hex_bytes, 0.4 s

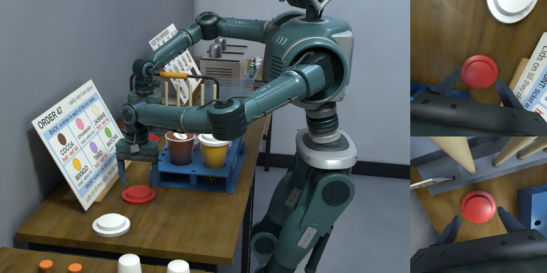R -201 709 1836, 0 100 1, 98 0 -19, 83. L -179 717 1415, 1 100 0, -98 1 18, 83. Base. Camera 769, 1 38 93, 100 -1 0

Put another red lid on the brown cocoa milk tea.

8008008008008008003F87F282B94E7FE80081B478800800800
